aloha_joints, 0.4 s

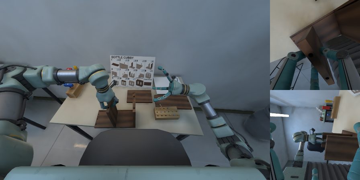R joints 22 38 -16 105 -77 68 -57, 472 -114 305, 18 98 3, -44 10 -89, 142, tips 0 -101 134, 88 50 134, -88 51 134. L joints 87 40 -93 125 -128 105 -36, 397 156 207, 0 0 -100, 4 -100 0, 9, tips 0 21 146, 7 -5 143, -6 -6 142. Torso joints 394. Base. Head 0 49. Camera 104 -1 686, 66 0 -75, 0 -100 0
[1.523, 0.704, -1.629, 2.182, -2.235, 1.836, -0.629, 0.06, 0.000, 0.021, 0.146, 0.007, -0.005, 0.143, -0.006, -0.006, 0.142, 0.376, 0.660, -0.285, 1.838, -1.340, 1.187, -0.992, 1.00, 0.000, -0.101, 0.134, 0.088, 0.050, 0.134, -0.088, 0.051, 0.134, 0.394, 0.000, 0.000, 0.000, 0.001, 0.851]

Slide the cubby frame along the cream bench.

[1.555, 0.836, -1.663, 2.106, -2.194, 1.793, -0.859, 0.00, 0.000, -0.005, 0.132, 0.004, 0.012, 0.136, -0.002, 0.012, 0.134, 0.376, 0.660, -0.285, 1.838, -1.341, 1.187, -0.992, 1.00, 0.000, -0.101, 0.134, 0.087, 0.051, 0.134, -0.087, 0.051, 0.134, 0.394, 0.000, 0.000, 0.000, 0.002, 0.851]
